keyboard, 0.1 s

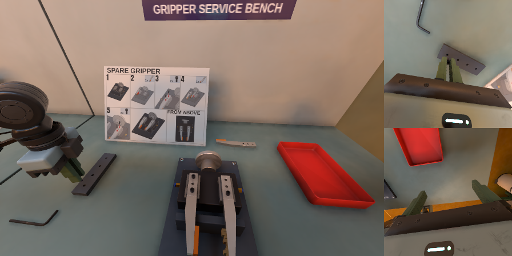R 458 186 116, 0 100 0, 100 0 0, 110. L -310 313 223, 0 100 1, -17 -1 99, 8. Base. Head 0 35. Camera 373, 0 57 82, 100 0 0

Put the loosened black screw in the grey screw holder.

L> f6 x8
